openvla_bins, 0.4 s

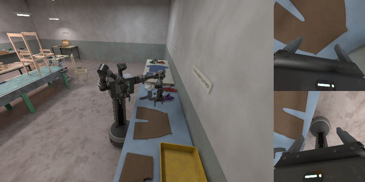R -150 137 1426, -2 86 51, -89 21 -40, 110. L 286 182 1509, -2 86 51, 89 -21 40, 110. Base. Camera 1180, 2 -86 -50

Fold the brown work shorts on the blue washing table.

128 128 128 128 128 128 255 128 128 129 128 128 128 255 139 129 170
